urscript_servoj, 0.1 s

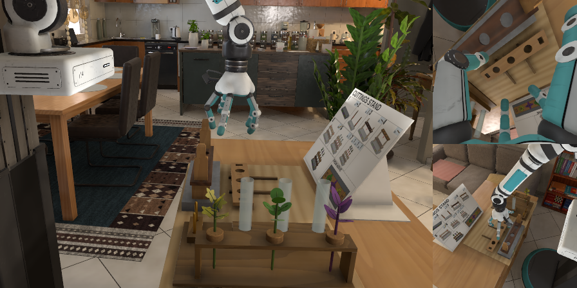R joints -14 33 115 0 33 13, 517 112 197, -2 0 -100, 100 2 -2, 95, tips 0 -56 147, 112 -36 129, 33 45 146, -33 45 147, -110 -35 132. Torso joints 830. Base. Camera 494 -875 475, -2 95 -32, 100 3 2
servoj([-0.2375, 0.5765, 2.0054, 0.0030, 0.5754, 0.2186])
rq_move(102)
set_thumb([0.000, -0.056, 0.147])
set_index([0.112, -0.036, 0.129])
set_middle([0.033, 0.045, 0.146])
set_ring([-0.033, 0.045, 0.147])
set_little([-0.110, -0.035, 0.132])
set_torso([0.830])
set_base([0.000, 0.000, 0.0000])

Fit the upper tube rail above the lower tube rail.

servoj([-0.2297, 0.7112, 1.8718, 0.0056, 0.5647, 0.2166])
rq_move(101)
set_little([-0.114, -0.037, 0.128])
set_base([0.000, 0.000, 0.0001])
